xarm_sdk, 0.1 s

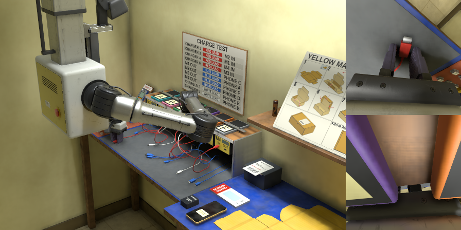R 493 -151 951, 0 0 -100, 1 -100 0, 15. L 300 199 834, 0 0 -100, -41 91 0, 27. Camera -679 -1662 1854, 54 75 -39, 81 -58 0
right.set_servo_cartesian([492.8, -151.0, 950.6, 179.9, 0.3, 0.5])
right.set_gripper_position(134)
left.set_servo_cartesian([299.9, 198.7, 834.1, -180.0, 0.1, -155.5])
left.set_gripper_position(243)

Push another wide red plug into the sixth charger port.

right.set_servo_cartesian([505.2, -151.0, 952.6, 180.0, 0.0, 0.4])
right.set_gripper_position(0)
left.set_servo_cartesian([301.9, 199.2, 834.8, -180.0, 0.2, -155.5])
